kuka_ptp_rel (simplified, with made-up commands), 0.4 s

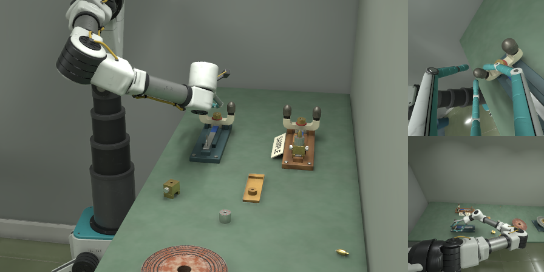R joints 43 84 -72 116 -43 52 -99, 345 -148 109, -7 83 -55, 8 -54 -84, 42, tips 0 -28 199, 24 13 199, -24 14 200. Torso joints 374. Base. Camera 481 -2004 795, -6 91 -40, 100 7 -1

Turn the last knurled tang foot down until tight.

PTP_REL {A1 12.62, A2 -8.41, A3 2.68, A4 5.91, A5 -24.85, A6 15.26, A7 26.57}
